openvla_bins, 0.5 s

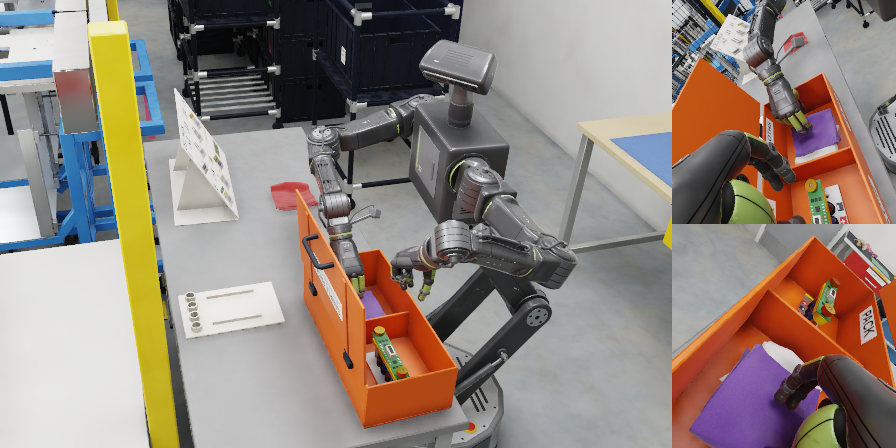R 39 171 1912, -4 82 57, 32 55 -77, 43, tips 15 18 124, 23 75 125, 6 76 125, -10 40 66, -21 40 59. L 169 140 1604, -3 83 55, 57 47 -67, 31, tips 15 -24 125, 24 -69 125, 6 -70 125, -10 -40 67, -22 -39 59. Base. Camera 1257, 3 -83 -55

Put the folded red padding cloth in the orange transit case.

128 119 124 130 127 129 114 128 128 128 128 128 128 128 128 128 128 128 128 128 128 128 128 128 128 128 128 128 82 128 128 128 128 128 128 128 128 128 128 128 128 128 128 128 128 128 128
